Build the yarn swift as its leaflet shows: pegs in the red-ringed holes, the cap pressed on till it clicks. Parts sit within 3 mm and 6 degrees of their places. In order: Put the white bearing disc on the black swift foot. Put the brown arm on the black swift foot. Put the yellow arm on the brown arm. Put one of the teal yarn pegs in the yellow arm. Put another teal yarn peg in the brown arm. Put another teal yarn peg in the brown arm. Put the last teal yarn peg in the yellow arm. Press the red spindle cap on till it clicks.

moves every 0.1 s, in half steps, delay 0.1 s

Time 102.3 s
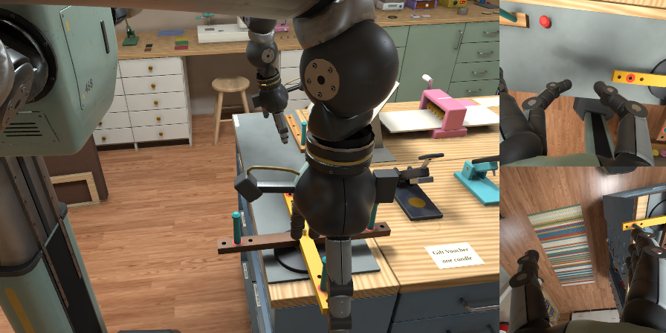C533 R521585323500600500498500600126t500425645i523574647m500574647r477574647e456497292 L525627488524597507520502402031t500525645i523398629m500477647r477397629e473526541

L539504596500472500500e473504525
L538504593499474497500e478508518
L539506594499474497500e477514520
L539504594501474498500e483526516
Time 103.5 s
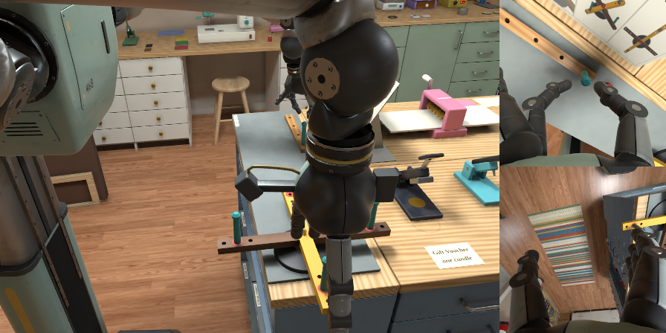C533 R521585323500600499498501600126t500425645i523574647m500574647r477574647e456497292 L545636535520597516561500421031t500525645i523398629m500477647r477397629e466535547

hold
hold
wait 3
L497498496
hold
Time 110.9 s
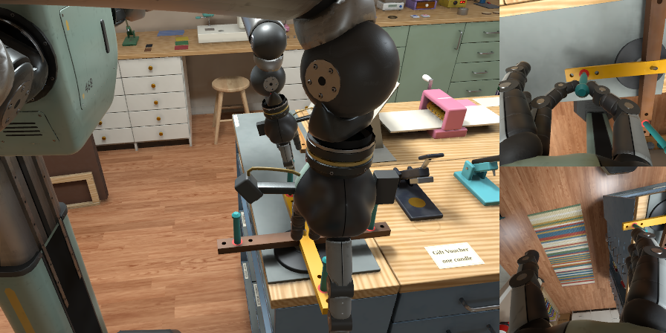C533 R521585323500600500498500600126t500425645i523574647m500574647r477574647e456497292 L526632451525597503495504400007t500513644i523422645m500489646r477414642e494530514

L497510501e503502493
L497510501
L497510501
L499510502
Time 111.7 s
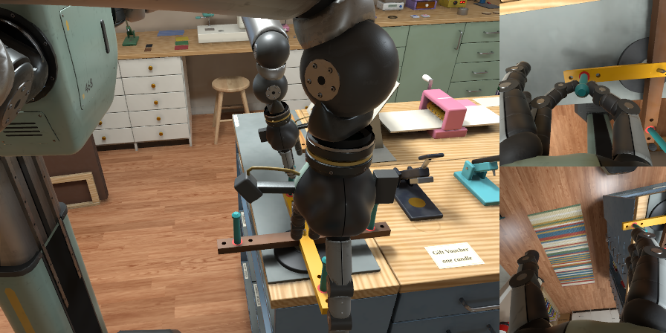C533 R521585323500600500498500600126t500425645i523574647m500574647r477574647e456497292 L526637451525597503495505400007t500513644i523422645m500489646r477414642e495532513

hold
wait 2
Lt500484493m500525487
Lt500499500m500501500
Lt500501500m500499500
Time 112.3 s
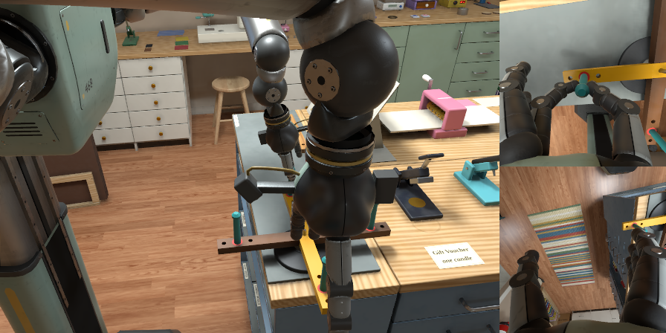C533 R521585323500600500498500600126t500425645i523574647m500574647r477574647e456497292 L526638451525597503495505400008t500514644i523422645m500488646r477414642e495532513

hold
Lt500501499m500501499
Lt500501499i500498499m500500499r500499499
Lt500505500i500497499m500496500r500498499
Lt500510501i500486493m500491500r500491494
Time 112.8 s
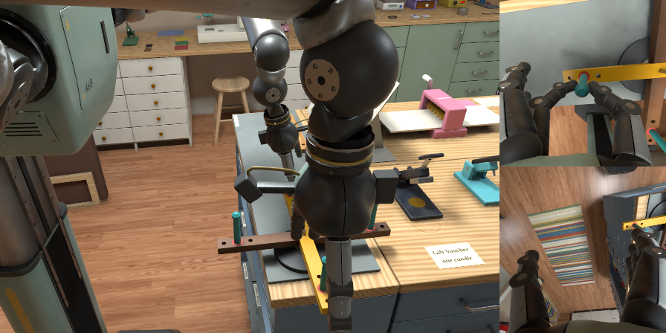C533 R521585323500600500498500600126t500425645i523574647m500574647r477574647e456497292 L526638451525597503495505400013t500516644i523422645m500486646r477414642e495532513

Lt500510501i500483491r500490493
Lt500506501i500484490r500493495
Li500488491m500498500r500496497
Li500495496r500496497
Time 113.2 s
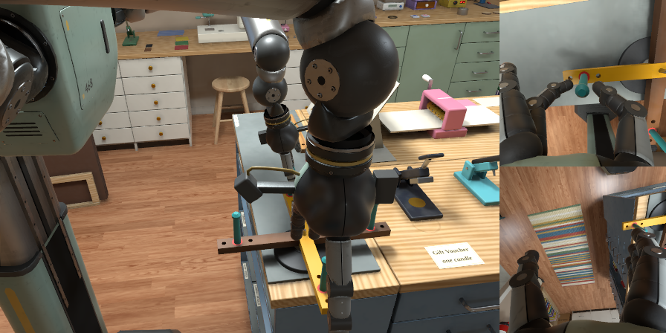C533 R521585323500600500498500600126t500425645i523574647m500574647r477574647e456497292 L526638451525597503495505400029t500524645i523404635m500477646r477406636e495532513

L497490501i500497497r500496496
L497474501i500496497r500496496
L499452506500498500500i500495496r500496497
L502432514500496500500r500492493
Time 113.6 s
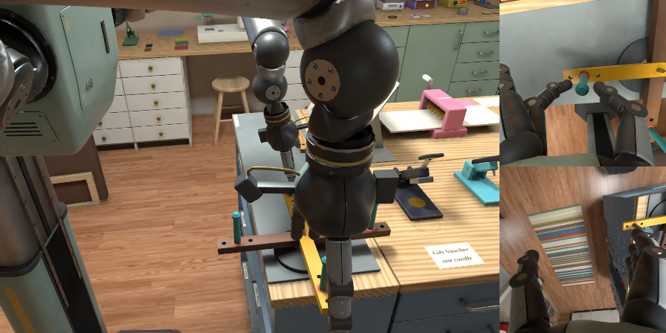C533 R521585323500600500498500600126t500425645i523574647m500574647r477574647e456497292 L526634451525597503495505400030t500525645i523401632m500477646r477404635e494529514

L509442533498488504500t500504500m500496500
L517478561498476508500t500506500i500499499m500494500r500496496
L527510579498468508500t500505500r500497498
L530526587498466510500r500498498
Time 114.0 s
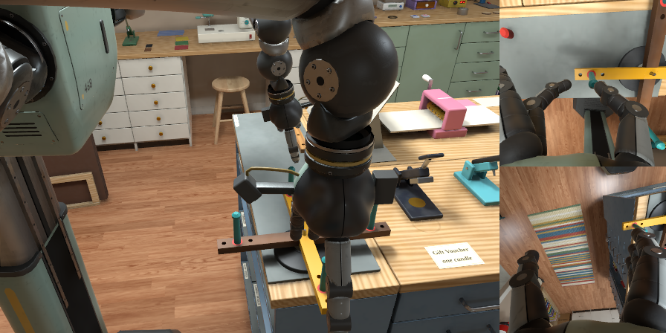C533 R521585323500600500498500600126t500425645i523574647m500574647r477574647e456497292 L530626461521598506508504400037t500528645i523399631m500474646r477399631e490526521

L528532586496466509500i500498498e483518532
L527532584497468507500r500499499
L526530581497468507500
L524532584497468507500
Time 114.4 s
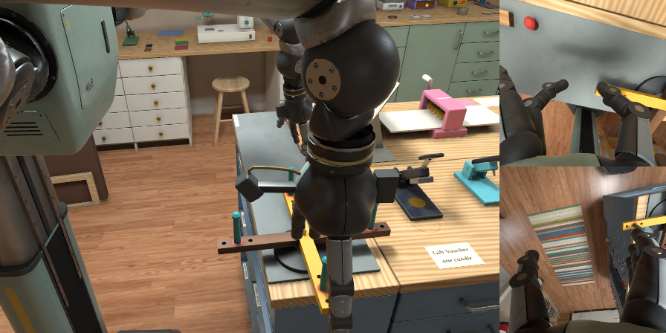C533 R521585323500600500498500600126t500425645i523574647m500574647r477574647e456497292 L536633480512599507532503405041t500530645i523399631m500471646r477397629e486531528

L526530585495468506500
L529530584493466506500
L529532584493466506500
L527530584493468506500
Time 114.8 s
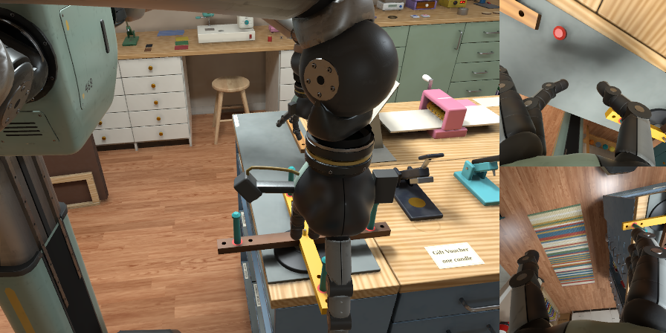C533 R521585323500600500498500600126t500425645i523574647m500574647r477574647e456497292 L542640498505600505555501417041t500530645i523399631m500471646r477397629e483536532

L526532581494468504500
L523538573496472503500
L516540550496480503500
L507538523
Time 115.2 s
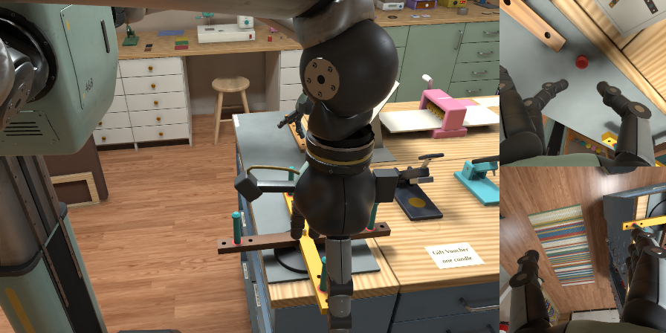C533 R521585323500600499498501600126t500425645i523574647m500574647r477574647e456497292 L548649515500600501572501431041t500530645i523399631m500471646r477397629e484542532

L500526504
L496510498
hold
hold
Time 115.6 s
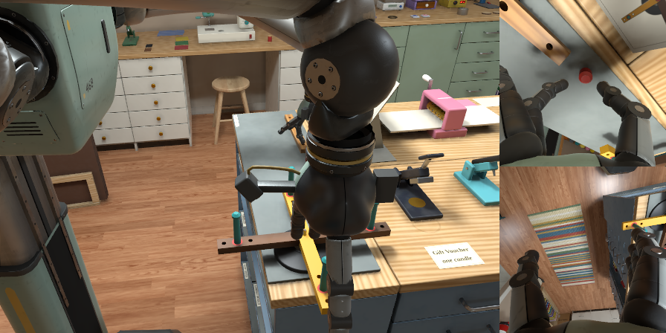C533 R521585323500600499498501600126t500425645i523574647m500574647r477574647e456497292 L548654516500600500574500432041t500530645i523399631m500471646r477397629e484545531

hold
L500508496
L500518491501500498500
L497530492
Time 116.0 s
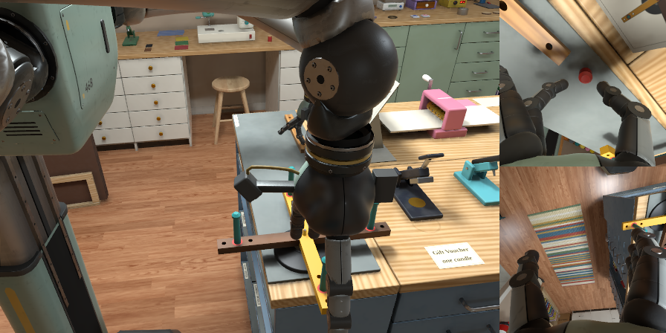C533 R521585323500600499498501600126t500425645i523574647m500574647r477574647e456497292 L549655516500600500574500432041t500530645i523399631m500471646r477397629e485546530

L496536494
L497532496
L496524498
L497512501
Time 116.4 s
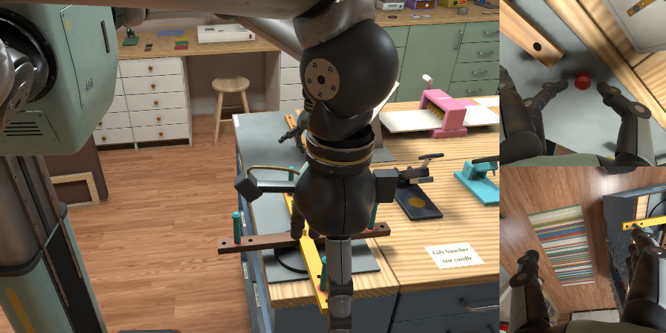C533 R521585323500600499498501600126t500425645i523574647m500574647r477574647e456497292 L549663514500600500574500432041t500530645i523399631m500471646r477397629e486550528

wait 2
Lt500498500i500498498m500501500
Lt500495500m500504500
hold
Lt500495500m500504500
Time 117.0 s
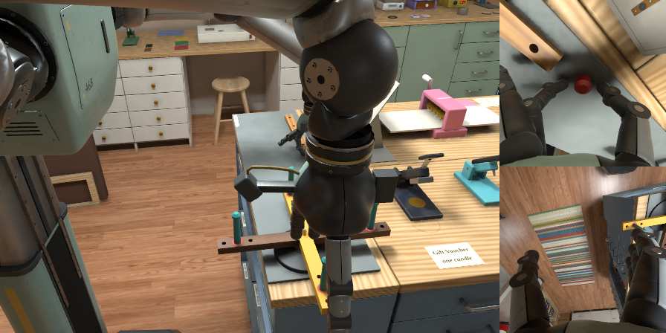C533 R521585323500600500498500600126t500425645i523574647m500574647r477574647e456497292 L548664515500600500574500432037t500528645i523400631m500473646r477397629e486550528

Lt500495500m500504500
Lt500495500m500504500
Lt500495500m500504500
Lt500495500m500504500
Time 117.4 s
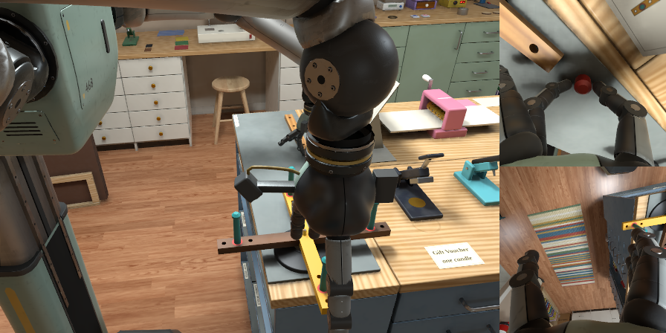C533 R521585323500600500498500600126t500425645i523574647m500574647r477574647e456497292 L549664515500600500574500432027t500522645i523400631m500478646r477397629e486550528

Lt500495500m500504500
Lt500499500m500500501
Lt500488495i500499499m500518493r500503502
Lt500477488i500502502m500536481r500506505
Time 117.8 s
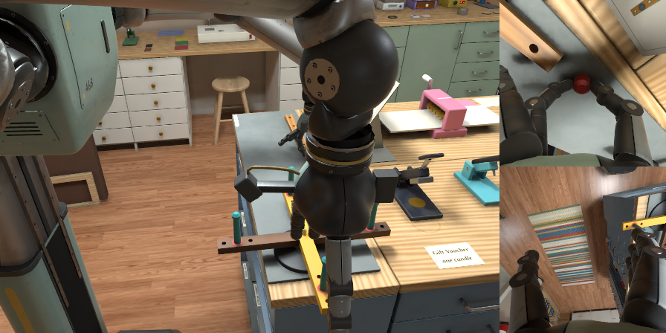C533 R521585323500600500498500600126t500425645i523574647m500574647r477574647e456497292 L549664515500600500574500432022t500519645i523400631m500480647r477398630e486550528

Lt500468482i500505504m500546469r500506505
Li500507505m500545471r500506505
Li500507505m500545470r500506505
Li500507505m500545471r500507505
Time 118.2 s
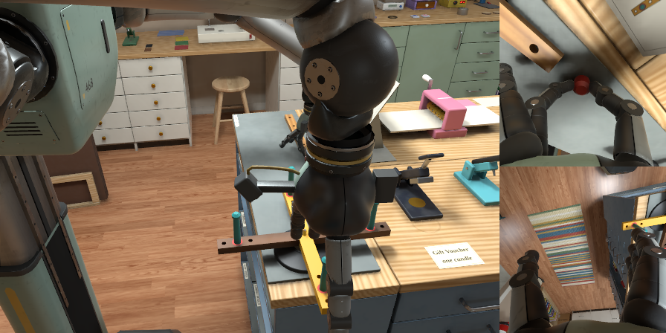C533 R521585323500600499498501600126t500425645i523574647m500574647r477574647e456497292 L549664515500600500574500432018t500517644i523407637m500481646r477405635e486550528

Li500507504r500507504
L497494501i500507504r500507504
L497480501i500506503r500507504
L496460498i500507503r500507504
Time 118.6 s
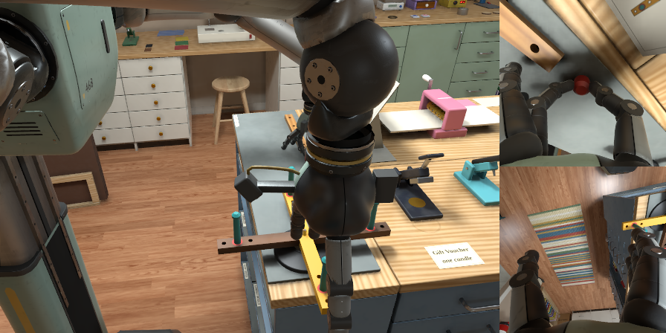C533 R521585323500600499498501600126t500425645i523574647m500574647r477574647e456497292 L549662515500600500574500432018t500517644i523415641m500481646r477413640e486549529

L494432493i500506503r500507504e499460511
L493410486500498500500i500506503r500506503e494448513
L491404467e496450509
L487410447e499454502
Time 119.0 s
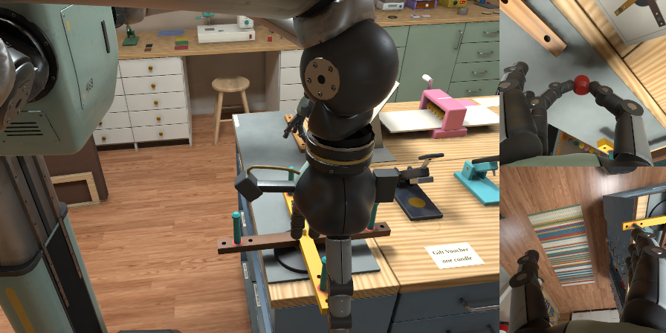C533 R521585323500600499498501600126t500425645i523574647m500574647r477574647e456497292 L548645511501600500574499433018t500517644i523421645m500481646r477420644e483539532

L484428426499498502500
L483448410
L481468400500498500500
L479480395500498500500
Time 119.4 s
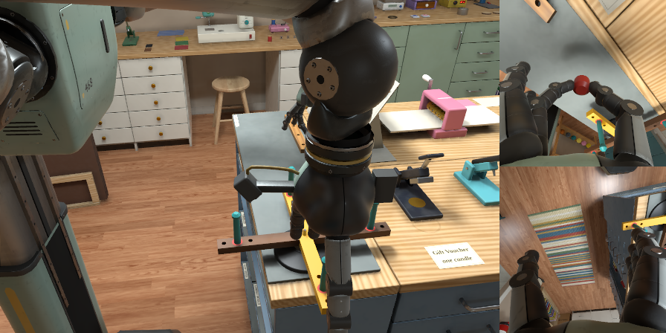C533 R521585323500600499498501600126t500425645i523574647m500574647r477574647e456497292 L545633492501600500575499434018t500517644i523422645m500481646r477421645e485533530

L478484392499496502500e534478447
L478486397e535474441
L480486398500498500500
L479486395500498500500e534488434
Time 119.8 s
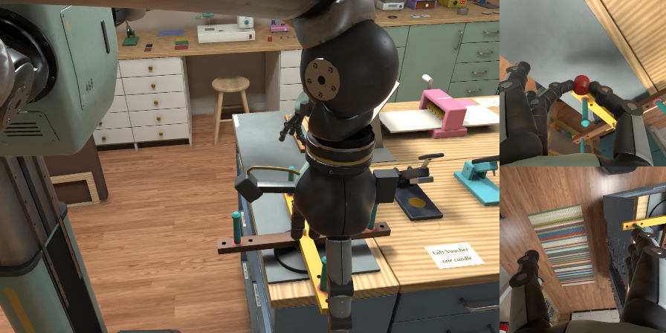C533 R521585323500600500498500600126t500425645i523574647m500574647r477574647e456497292 L540630469500600500577500436018t500517644i523422645m500481646r477421645e492530519

L479486395500498500500e532482429
L479486395500498500500e530486423
L478488397500498500500e526496426
L481486396498498499500e523496424
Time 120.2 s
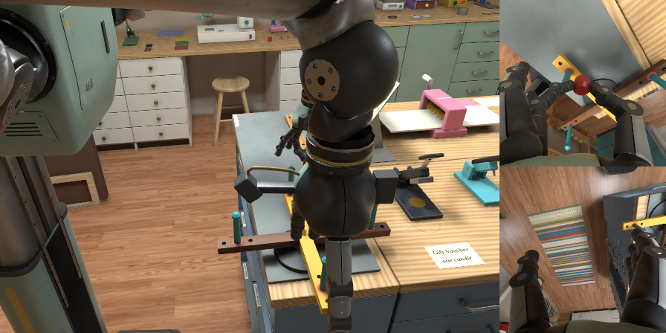C533 R521585323500600500498500600126t500425645i523574647m500574647r477574647e456497292 L536627445500600500578500437018t500517644i523422645m500481646r477421645e498527503

L480488398498496499500e518484416
L479492395e515486408
L481506400500498500500e512506408
L482528407500498500500e511526412
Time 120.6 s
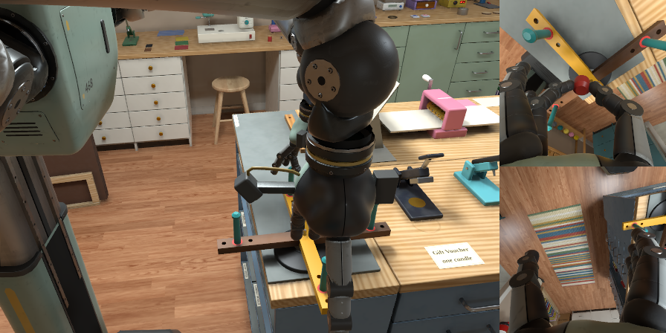C533 R521585323500600500498500600126t500425645i523574647m500574647r477574647e456497292 L532626421500600500579500439018t500517644i523422645m500481646r477421645e502525484

L487556434
L491574463
L495566487
L496546498
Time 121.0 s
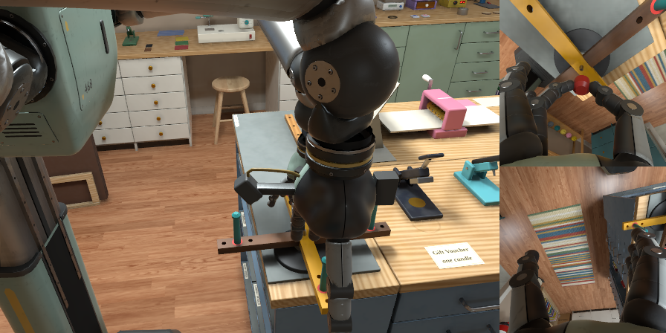C533 R521585323500600500498500600126t500425645i523574647m500574647r477574647e456497293 L530640411500600500579501439018t500517644i523422645m500481646r477421645e503535473

L496522503
hold
hold
L499498502
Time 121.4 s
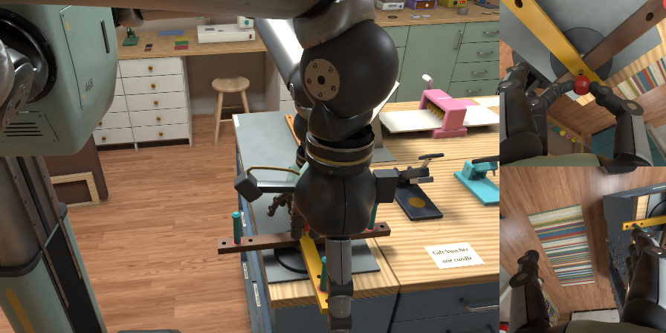C533 R521585323500600500498500600126t500425645i523574647m500574647r477574647e456497292 L530643411500600500579500439018t500517644i523422645m500481646r477421645e504536472

hold
L499502506
L500504509502498501500
L501506512503498504500
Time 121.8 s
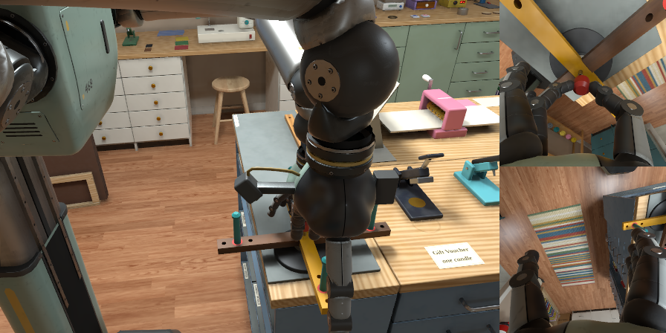C533 R521585323500600500498500600126t500425645i523574647m500574647r477574647e456497292 L531644412500600500580501440018t500517644i523422645m500481646r477421645e504537472

L500506509
L497508505t500471484m500545470r500501501
L498510504
L498510504
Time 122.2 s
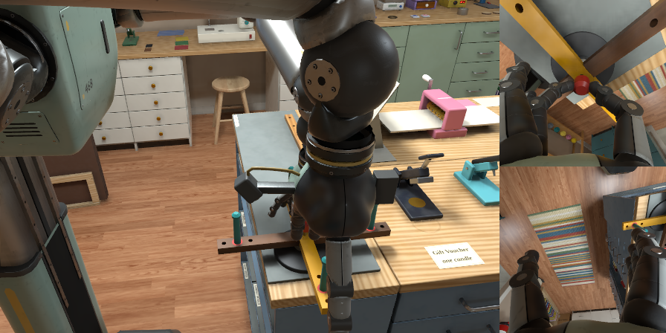C533 R521585323500600500498500600126t500425645i523574647m500574647r477574647e456497292 L531646412498600501580502440018t500517644i523422645m500481646r477421645e504538472

L498510504
L497510501
L497508501r500499499
L497508501
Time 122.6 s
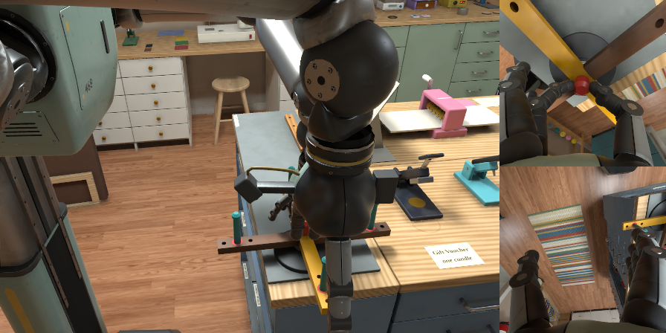C533 R521585323500600500498500600126t500425645i523574647m500574647r477574647e456497292 L531648413498600501580502440018t500517644i523422645m500481646r477422645e504540471

L499510502
L499508502r500501500
hold
hold
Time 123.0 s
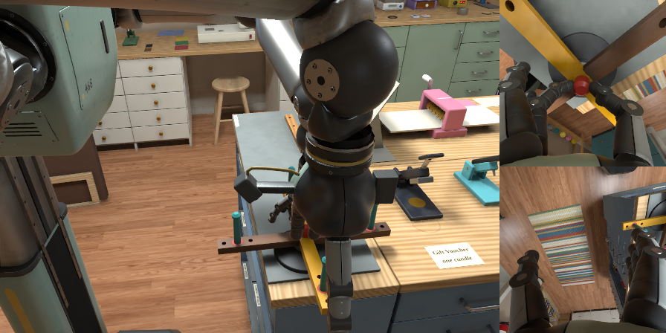C533 R521585323500600500498500600126t500425645i523574647m500574647r477574647e456497293 L531650413498600501580502440018t500517643i523422645m500481645r477422645e504541471

hold
L497504501
L497506501
L496508503
hold
L496510503
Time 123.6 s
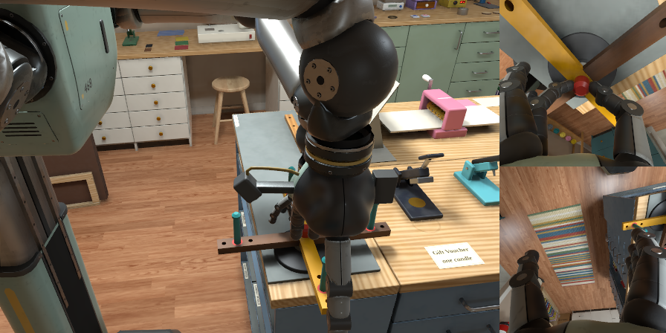C533 R521585323500600500498500600126t500425645i523574647m500574647r477574647e456497293 L531650413498600501580502440018t500517643i523422645m500481645r477423645e504541471

L499510502
hold
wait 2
L497506501
L497500501
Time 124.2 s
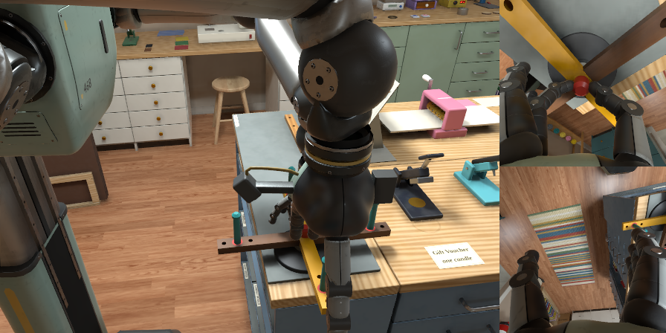C533 R521585323500600500498500600126t500425645i523574647m500574647r477574647e456497293 L531650413498600501580502440018t500516643i523422645m500481645r477423645e504541471

L497496501
L497494501
L497492501t500472486m500546469
hold
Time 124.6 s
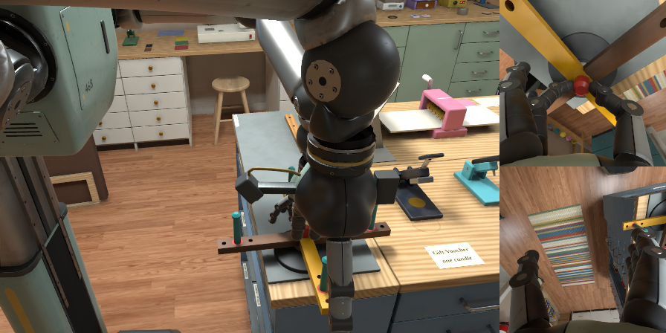C533 R522585323500600500498500600126t500425645i523574647m500574647r477574647e456497293 L531650413498600501580502440018t500517643i523422645m500481646r477423645e504541471

L499494502
hold
L496498503
hold
hold
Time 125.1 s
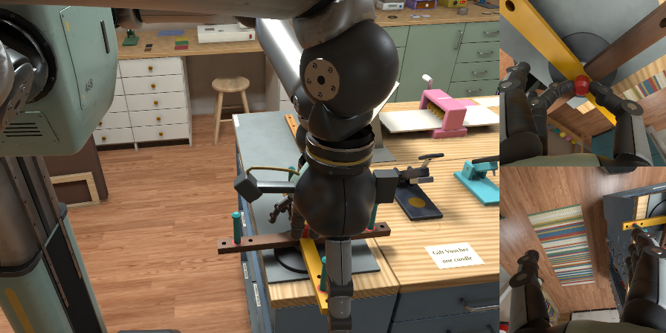C533 R521585323500600500498500600126t500425645i523574647m500574647r477574647e456497292 L531650413498600501580502440018t500517644i523422645m500481646r477423645e504541471

hold
Lt500475487m500541475
Lt500489496m500519493
Lt500501500m500500501
Lm500499500
hold
Lt500500499m500500499
Lt500501499m500499499
Lt500506500i500494497m500495500r500494497
Lt500508500i500486492m500494500r500485492
Lt500508501i500483490m500495501r500483491
